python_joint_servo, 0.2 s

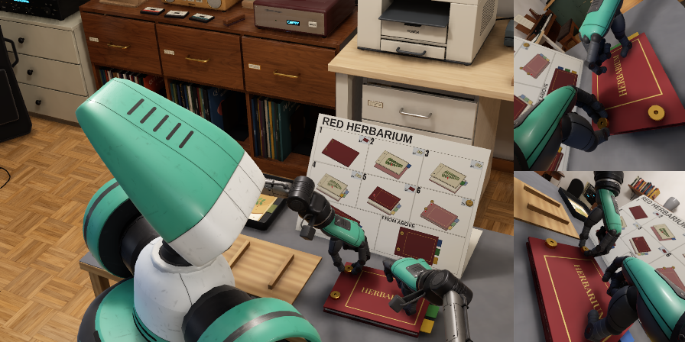R joints 67 31 -76 81 108 -39 -54, 535 38 29, 7 34 -94, 18 92 34, 34, tips 16 12 109, 16 78 108, 6 44 75, -10 40 66, -22 39 60. L joints 67 61 -75 111 64 -48 14, 501 164 34, -1 1 -100, -78 62 1, 13, tips 15 -33 124, 24 -62 125, 6 -61 125, -10 -40 60, -21 -40 54. Torso joints 236. Base. Camera -260 -785 1131, 41 72 -56, 84 -53 -7
right.servo_j([1.174, 0.548, -1.323, 1.413, 1.888, -0.685, -0.945])
right.gripper.move(0.034)
right.move_thumb(0.016, 0.012, 0.109)
right.move_index(0.016, 0.078, 0.108)
right.move_middle(0.006, 0.044, 0.075)
right.move_ring(-0.010, 0.040, 0.066)
right.move_little(-0.022, 0.039, 0.060)
left.servo_j([1.167, 1.070, -1.308, 1.935, 1.112, -0.839, 0.241])
left.gripper.move(0.013)
left.move_thumb(0.015, -0.033, 0.124)
left.move_index(0.024, -0.062, 0.125)
left.move_middle(0.006, -0.061, 0.125)
left.move_ring(-0.010, -0.040, 0.060)
left.move_little(-0.021, -0.040, 0.054)
torso.move(0.236)
base.move(0.000, 0.000, 0.000)

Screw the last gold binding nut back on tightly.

right.servo_j([1.153, 0.545, -1.315, 1.397, 1.904, -0.685, -0.977])
right.gripper.move(0.038)
right.move_thumb(0.016, 0.006, 0.107)
right.move_little(-0.021, 0.039, 0.060)
left.servo_j([1.219, 1.034, -1.331, 1.778, 1.551, -0.844, -0.433])
left.gripper.move(0.000)
left.move_thumb(0.016, -0.051, 0.118)
left.move_index(0.023, -0.053, 0.122)
left.move_middle(0.006, -0.052, 0.121)
left.move_ring(-0.010, -0.041, 0.058)
left.move_little(-0.021, -0.041, 0.053)
